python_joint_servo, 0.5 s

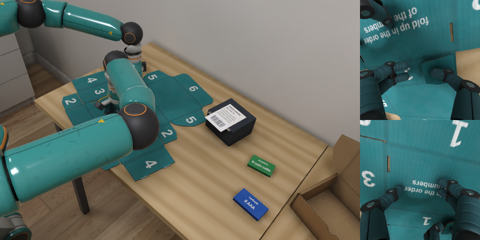R joints 106 31 -83 82 89 -79 -25, 509 18 19, 1 1 -100, -15 99 1, 72, tips 0 -45 146, 12 44 147, -12 45 147. L joints 104 39 -84 60 -77 76 107, 611 91 23, -6 -15 -99, 39 91 -16, 39, tips 0 28 130, 12 -28 130, -12 -28 130. Torso joints 419. Base. Camera 168 -622 768, 48 51 -71, 78 -62 8
right.servo_j([1.852, 0.547, -1.448, 1.431, 1.552, -1.380, -0.442])
right.gripper.move(0.072)
right.move_thumb(0.000, -0.045, 0.146)
right.move_index(0.012, 0.044, 0.147)
right.move_middle(-0.012, 0.045, 0.147)
left.servo_j([1.816, 0.685, -1.461, 1.043, -1.340, 1.324, 1.874])
left.gripper.move(0.039)
left.move_thumb(0.000, 0.028, 0.130)
left.move_index(0.012, -0.028, 0.130)
left.move_middle(-0.012, -0.028, 0.130)
torso.move(0.419)
base.move(0.000, 0.000, 0.000)

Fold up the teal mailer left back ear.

right.servo_j([1.839, 0.540, -1.458, 1.423, 1.541, -1.366, -0.444])
right.gripper.move(0.071)
right.move_thumb(0.000, -0.042, 0.145)
right.move_index(0.012, 0.051, 0.148)
right.move_middle(-0.012, 0.043, 0.147)
left.servo_j([1.873, 0.801, -1.441, 1.104, -1.318, 1.404, 1.847])
left.gripper.move(0.041)
left.move_thumb(0.000, 0.030, 0.129)
